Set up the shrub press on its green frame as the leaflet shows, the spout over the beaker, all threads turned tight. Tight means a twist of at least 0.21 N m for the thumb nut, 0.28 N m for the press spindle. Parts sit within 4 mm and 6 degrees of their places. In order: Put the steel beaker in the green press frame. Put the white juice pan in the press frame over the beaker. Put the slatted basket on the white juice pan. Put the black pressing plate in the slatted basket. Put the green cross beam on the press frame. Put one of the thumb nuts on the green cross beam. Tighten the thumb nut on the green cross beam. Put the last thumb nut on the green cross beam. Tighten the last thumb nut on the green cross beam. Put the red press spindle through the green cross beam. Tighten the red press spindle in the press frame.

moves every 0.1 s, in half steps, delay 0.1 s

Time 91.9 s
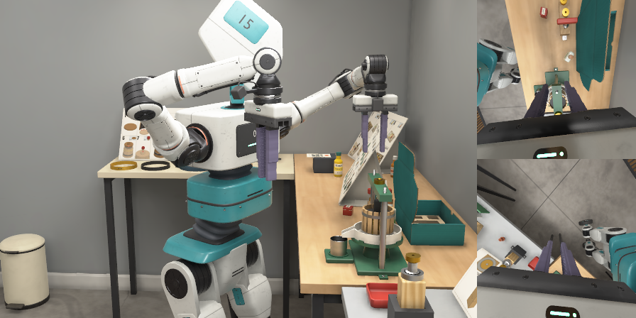C512 R518582572500600500449500586022e446536580 L604596693501600499600499502042e599548766

L477578570502492502500e486552573
L490576579502492502500e480562579
L507568587500492502500e470566580
L519558592500494502500e460566579
L527550594502494500500
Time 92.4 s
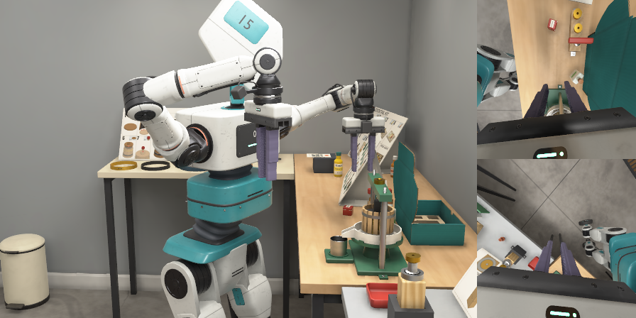C512 R518582572500600500449500586022e446536580 L604615715500600499600500509042e592565788

L533546595502494500500
L539544595502494500500
L541542593
L543540594502496500500
L545542592502494500500
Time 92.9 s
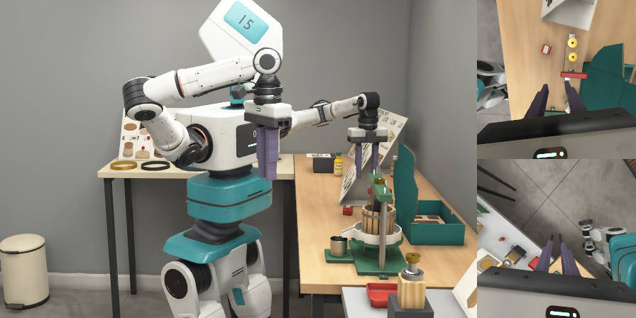C512 R518582572500600500449500586022e446536580 L614627741500600499599500514042e577581803

L545546592e454540527
L543550588500496498500
L540556575500496498500
L535558563
L525552542502498498500
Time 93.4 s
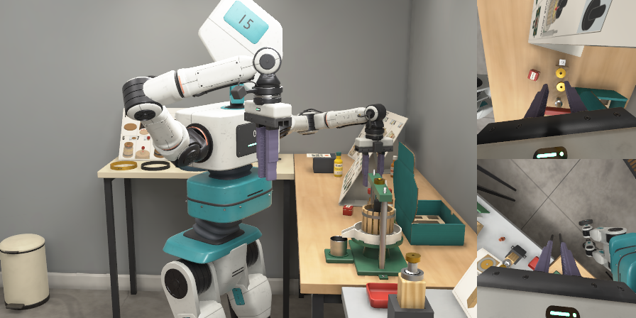C512 R518582572500600500449500586022e446536580 L624642763499600499598501517042e567588809

L512542521
L506524506
hold
hold
hold
hold
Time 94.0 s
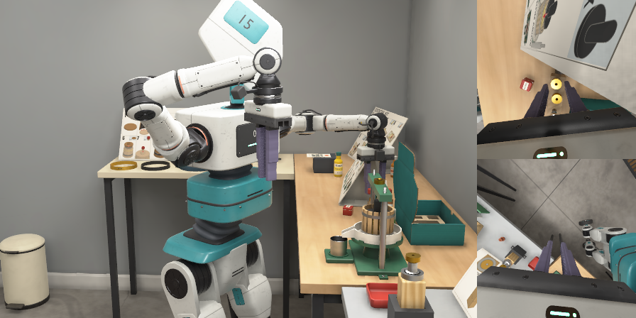C512 R518582572500600500449500586022e446536580 L626648766500600500598500518042e565588809

L498512500
L498524500e498506500
L498528500e498508500
L500528500e496504502
L500526500e496502502
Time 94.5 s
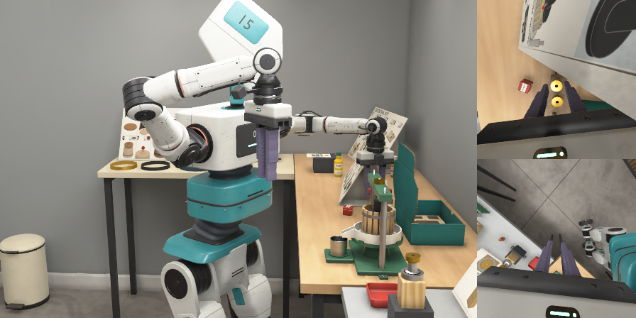C512 R518582572500600500449500586022e446536580 L626653766500600500598500518042e565589810

L500520500
L500512500
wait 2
L500500500500500500460
L500500500500500500460
L500500500500500500460
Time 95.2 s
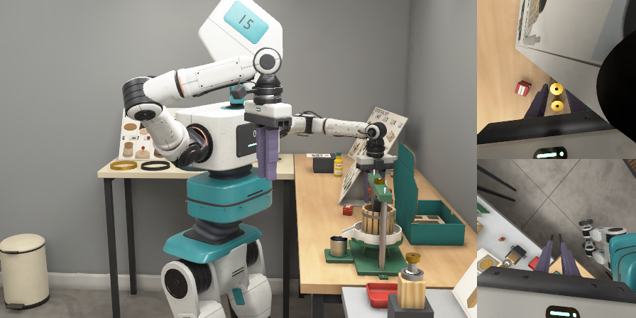C512 R518582572500600500449500586022e446536580 L626656766500600500598500518042e565589810

hold
L500500500500500500466
hold
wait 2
L498484498
L494468496500498500500
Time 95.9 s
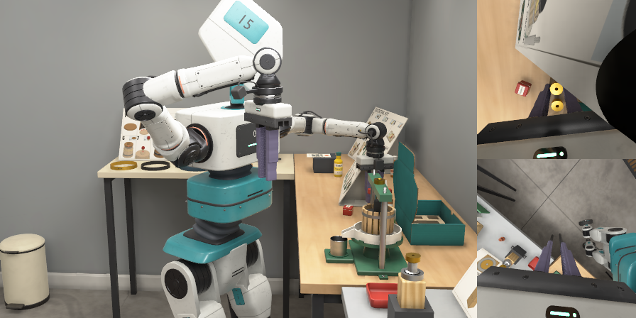C512 R518582572500600500449500586022e446536580 L626656766500600500598500518031e565589810

L477462484500490500500
L456464469500482500500
L438464451500476500500e492510501
L428462438500472502500e500508498
L429460432500468502500e512500495
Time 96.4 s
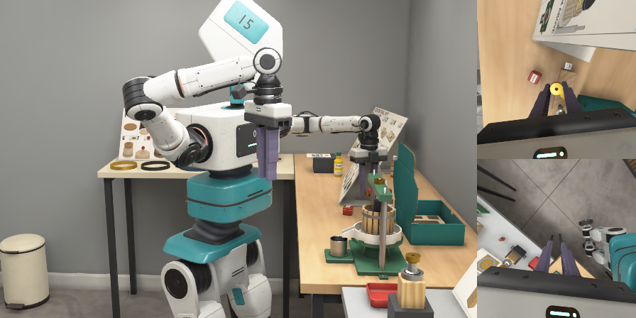C512 R518582572500600500449500586022e446536580 L615646757501600500595499533031e563591810

L431458429500468502500e527488490
L436456423498470502500
L440454419498472502500
L446452416500472502500
L454448414500472502500
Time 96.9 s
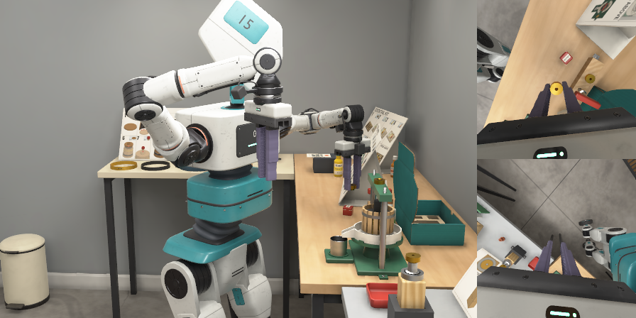C512 R518582572500600500449500586022e446536580 L597634737501600500582499558031e575583805

L465444411498474502500
L471444410498476502500
L477442408498478502500e564416421
L483440406498480502500e553414416
L489438407498480502500e541418413
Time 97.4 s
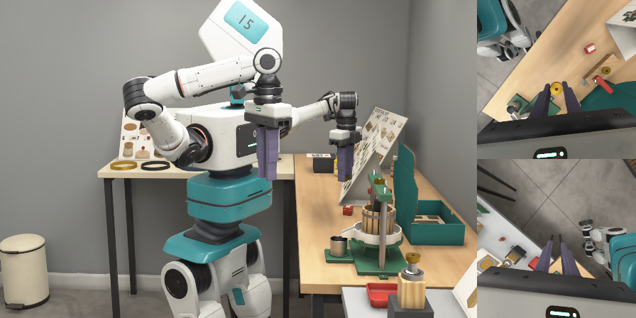C512 R518582572500600500449500586022e446536580 L589619714501600501566499575031e593561785

L491440407498480500500e531424410
L495440407498480500500e521430409
L497442406498480500500e513436409
L497444406498480500500e505442408
L499446406498480500500e497448409
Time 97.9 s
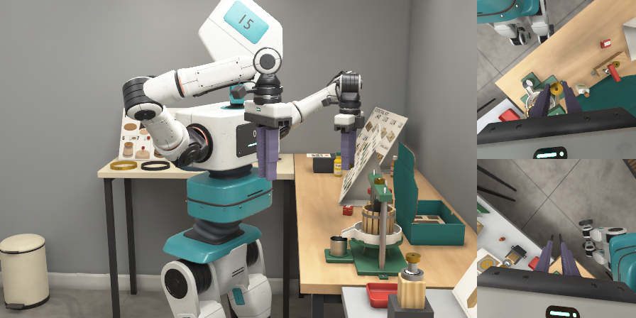C512 R518582572500600500449500586022e446536580 L587603688500600501551499586031e599542759

L499446404498478500500
L497450404498478500500
L494458401498476500500
L490464399498472498500
L484474398498466498500
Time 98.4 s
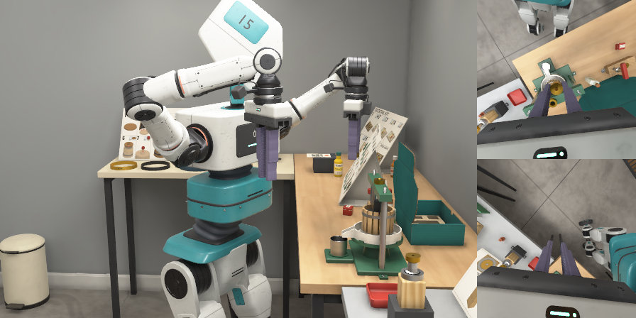C512 R518582572500600500449500586022e446536580 L586590662500600500530500595031e594532733

L478486398498462500500
L471500402498460500500
L467512411498460498500
L469518435498466498500
L477518460498476500500
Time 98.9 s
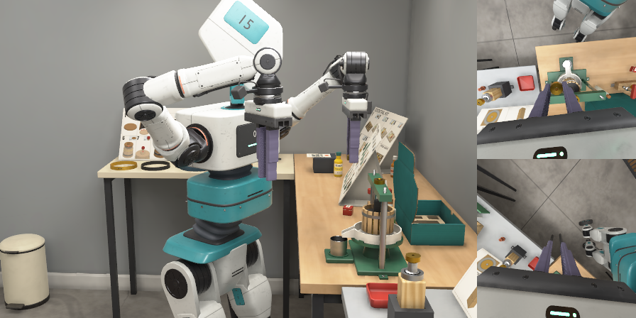C512 R518582572500600500449500586022e446536580 L578589636500600501495500600031e584530709

L489510481498488500500
L498504496500496500500
L502500500
hold
B501500501
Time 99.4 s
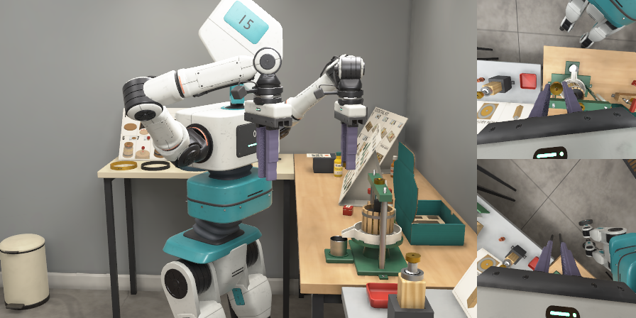C512 R518582572500600500449500586022e446536580 L576591632500600500487500599031e583530707

B506500511
B515500529
R506502501 B525501545
L506502501 B530502553
B528502552
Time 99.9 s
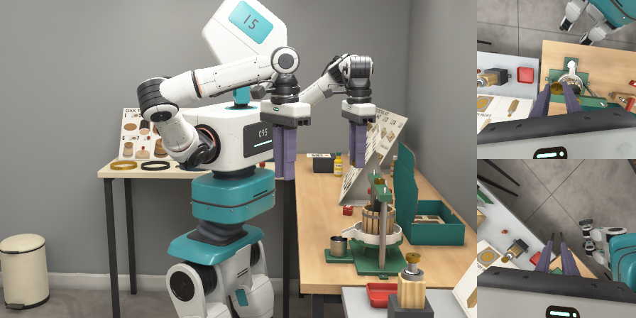C512 R536582572501600500441500581022e469536571 L588590637501600500477500597031e590530713

L500498502 B522501541
Le496494501 B512500522
R494498498 L494498498
hold
hold
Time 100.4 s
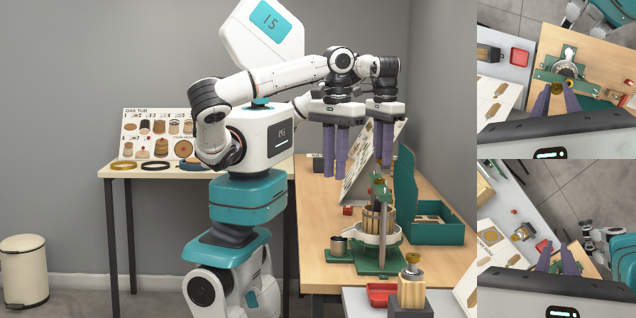C512 R556582573500600500433500574022e484536566 L601591643500600500468500595031e593529718

hold
hold
hold
hold
L501496490500490500500
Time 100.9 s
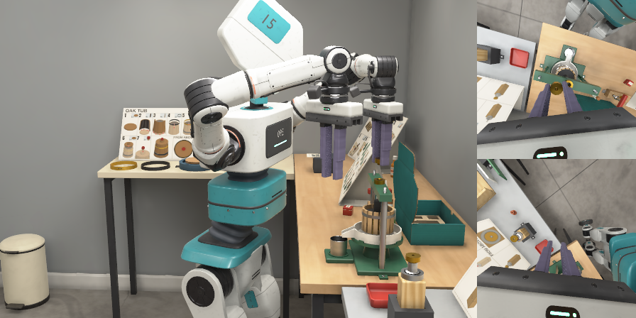C512 R555582573500600500433500574022e484536566 L600591643500600500468500595031e593529718

L501494475500478500500
L502498457500468500500
L501506444500462500500
L497522443500458500500
L493534452499458498500
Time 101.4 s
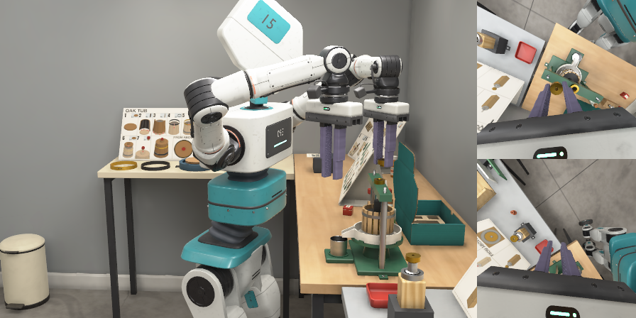C512 R555582573500600500433500574022e484536566 L601591633500600501444499583031e588532705

L491530466499466498500
L493518481498474499500
L496508493500486500500
L500502500500496500500
hold
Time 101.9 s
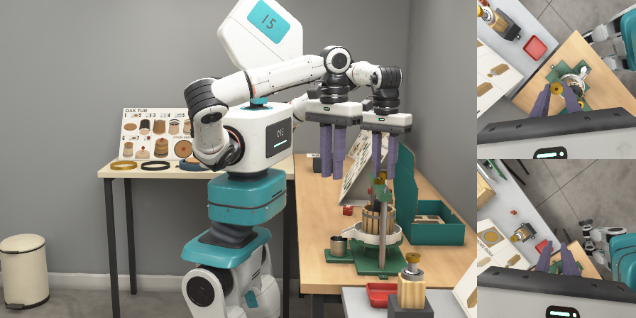C512 R555582573500600500433500574022e484536566 L599597627501600501426500567031e587534701

hold
L506516508
L514532516
L513530514
L505518504
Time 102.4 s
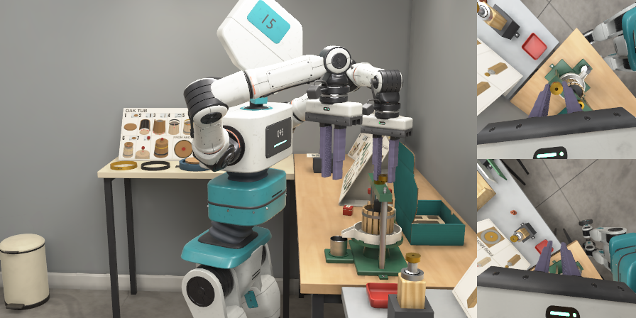C512 R555582573500600500433500574022e484536566 L601601629501600500426500567031e589534704

L500514500
L498514499
L500516500
L500516500
hold
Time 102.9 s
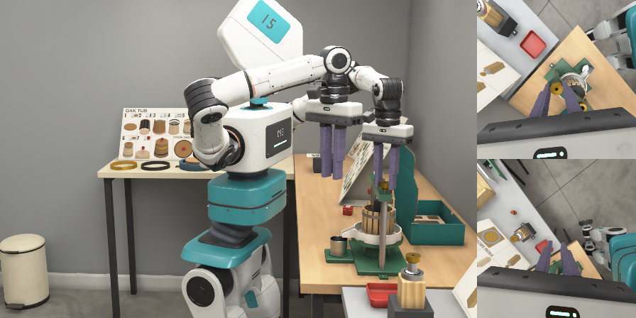C512 R555582573500600500433500574022e484536566 L601605629500600500426500567031e590536704

L500502500
hold
hold
L502502501500544500500
L502502501500588500500
L500502500500602500500
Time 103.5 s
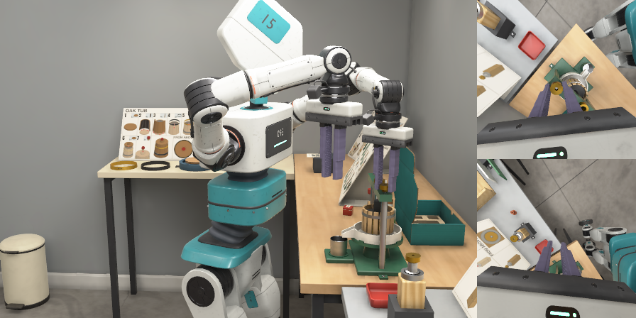C512 R555582573500600500433500574022e484536566 L601606629500600500443500582031e592537704

L500502500500604500500
L500502500500606500500
L500502500500606500500
L500502500502604501500
L498502499502604501500
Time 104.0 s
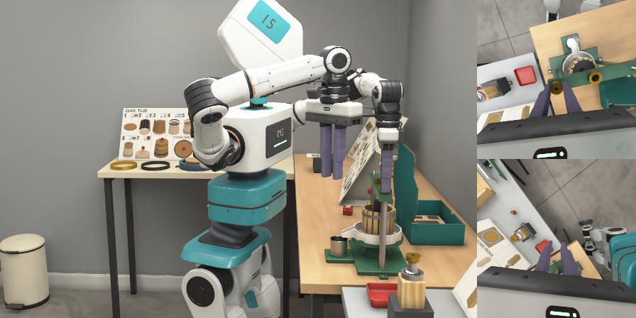C512 R555582573500600500433500574022e484536566 L601606629501600500536500593031e595542704

L498502499502604501500e506514500
L498502499502604501500
L498502499502604501500
L498502499500604500500
L498502499500606500500
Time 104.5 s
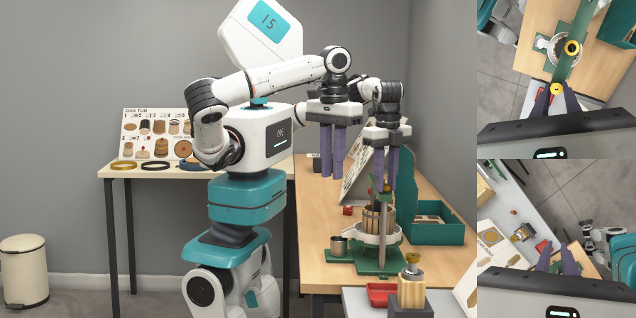C512 R555582573500600500433500574022e484536566 L601606629500600500598500522031e597546704

L498502499502606501500
L498502501502604501500
L499502502500604500500e505508504
L499502502500604500500
L499502502500604500500
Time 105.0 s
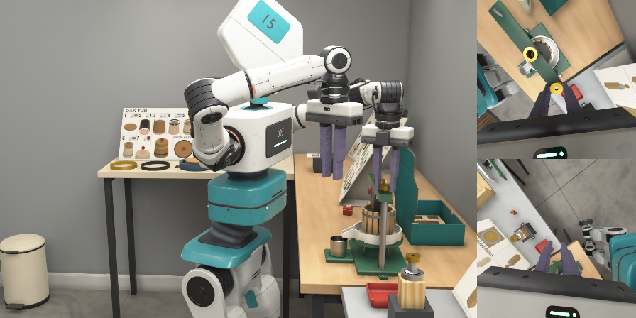C512 R555582573500600500433500574022e484536566 L601606629500600500572500431031e599550704

L499502502500604500500
L499502502502604501500
L499502502502604501500
L499502502500606500500
L499502502500606500500
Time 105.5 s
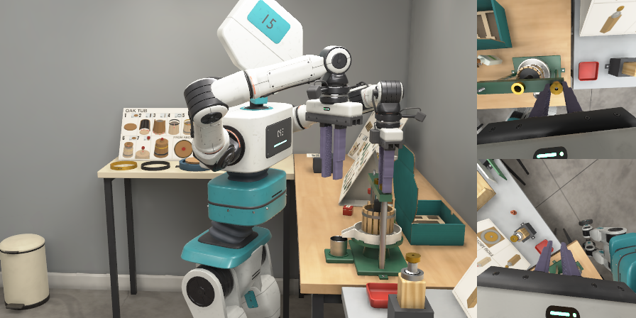C512 R555582573500600500433500574022e484536566 L601606629500600500482500402031e600553703

L499502502500604500500
L499502502500604500500
L500502500500598500500
L500502500500560500500
L500502500500520500500
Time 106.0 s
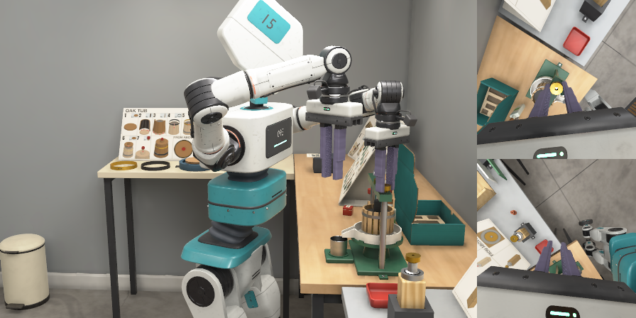C512 R555582573500600500433500574022e484536566 L601606629500600500411500455031e600556703

hold
L500502500500500500500
L500502500500500500510
hold
hold
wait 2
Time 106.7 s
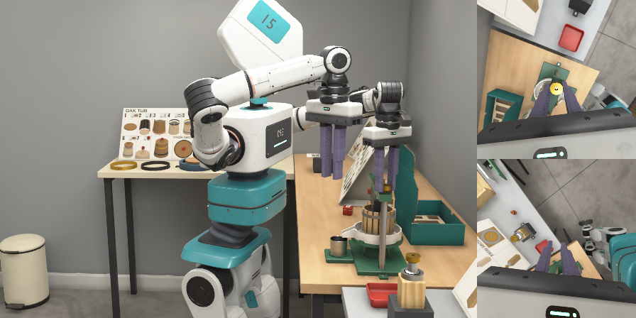C512 R555582573500600500433500574022e484536566 L601606629500600500409500459036e600556703

hold
L500500500500492500500
L500498500500454500500
L500498500500414500500e496482501
L500500500500398500500
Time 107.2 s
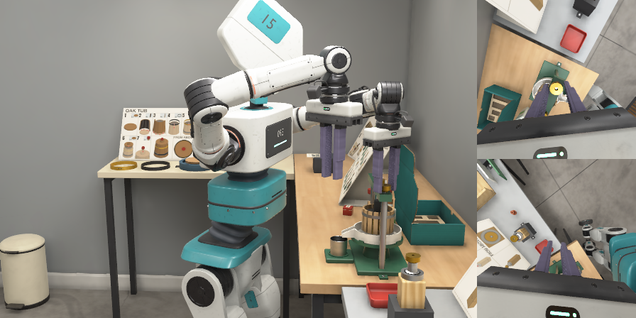C512 R555582573500600500433500574022e484536566 L601606629500600500421500438041e600554703

L500500500500394500500
L500500500500394500500
L500500500500394500500
L498500499500392500500
L500498500500392500500
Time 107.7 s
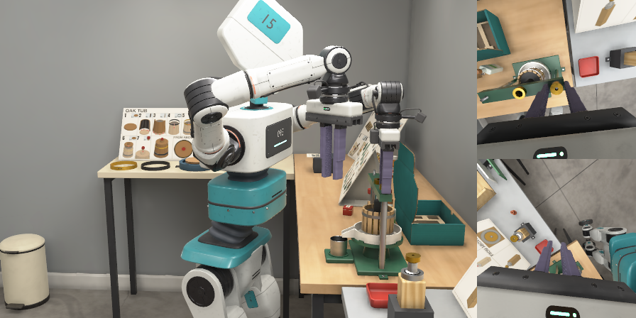C512 R555582573500600500433500574022e484536566 L601607630500600500509500400041e599551703

L500500500500394500500
L500500500500394500500
L501500498498394499500
L501500498498394499500
L500500500500394500500
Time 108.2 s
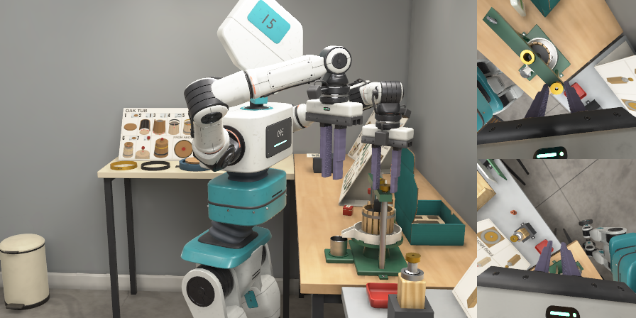C512 R555582573500600500433500574022e484536566 L601606629500600500589500454041e598549704

L500500500500392500500e491480502
L500500500500392500500
L500498500500394500500
L500500500500394500500
L502500501500394500500
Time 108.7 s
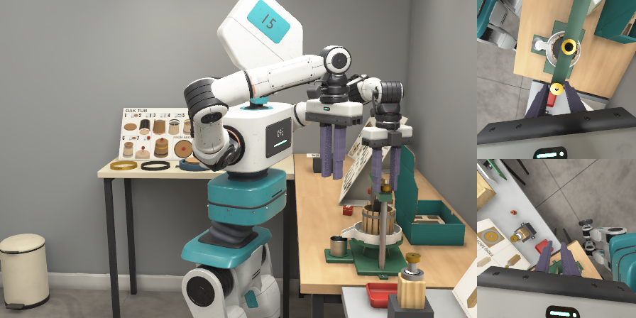C512 R555582573500600500433500574022e484536566 L601606629500600500586500551041e596544704

L500500500500394500500
L500498500500394500500
L500500500500394500500
L500500500500394500500
L500500500501394498500e484476500
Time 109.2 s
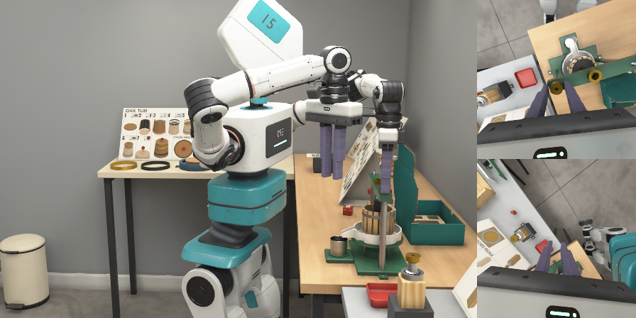C512 R555582573500600500433500574022e484536566 L601606629500600500503500600041e594540704

L500500500501392498500
L500498500500392500500
L500498500500402500500
L501500502500438500500
hold
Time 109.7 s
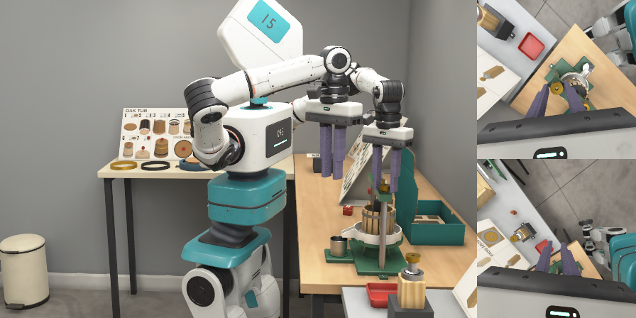C512 R555582573500600500433500574022e484536566 L601606629500600501421500561041e590536704

L500500500
L500500500500500500460
hold
L500500500
hold
hold
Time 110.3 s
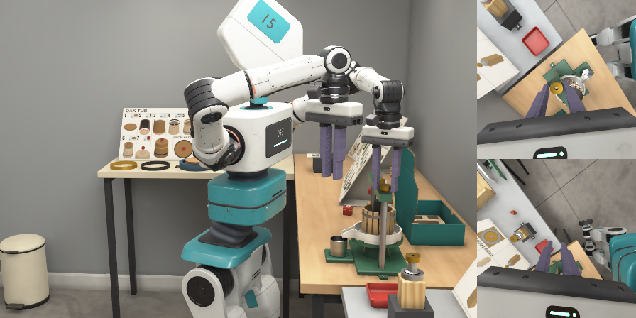C512 R555582573500600500433500574022e484536566 L601606630500600500418500557031e590535704

hold
L500500500500508500500
L500500500500546500500
L500500500500586500500
L500500500500604500500
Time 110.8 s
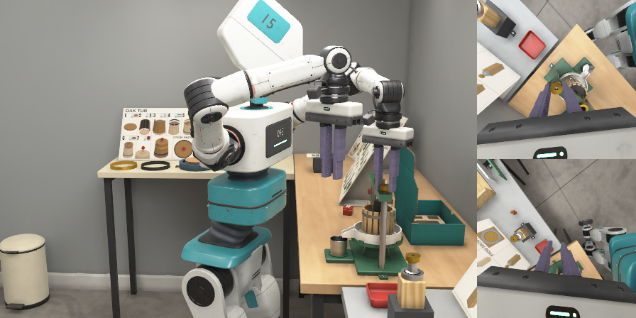C512 R555582573500600500433500574022e484536566 L601606629500600500442500581031e592537704

L498500499500606500500
L498500499500606500500
L498500499500606500500
L498500499500606500500
L498500499502608501500
